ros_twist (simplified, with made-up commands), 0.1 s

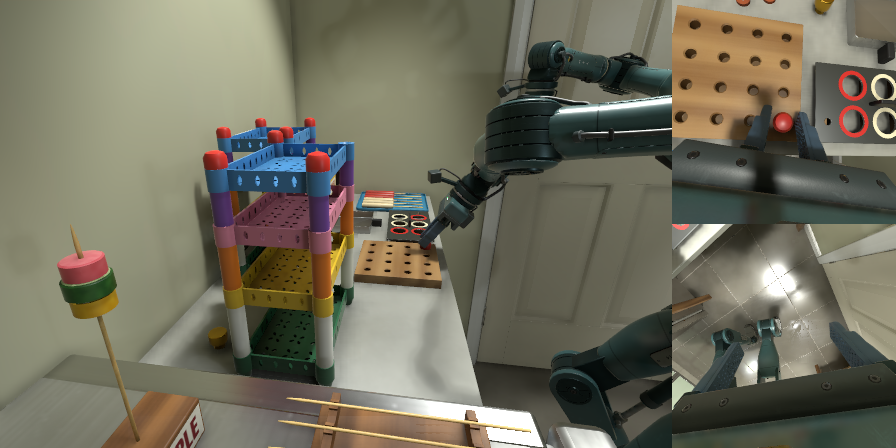R 347 -288 233, 0 0 -100, 0 -100 0, 110. L 530 -15 45, 56 10 -82, 17 -98 0, 31. Base. Camera 348 751 379, 45 -82 -36, -88 -48 -2

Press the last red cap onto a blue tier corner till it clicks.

right_twist: {linear: {x: 0.000, y: 0.000, z: 0.000}, angular: {x: 0.00, y: 0.00, z: 0.00}}
right_gripper: {position: 0.110}
left_twist: {linear: {x: -0.003, y: -0.002, z: -0.019}, angular: {x: 0.00, y: 0.00, z: 0.00}}
left_gripper: {position: 0.031}
cmd_vel: {linear: {x: 0.000, y: 0.000}, angular: {z: 0.00}}
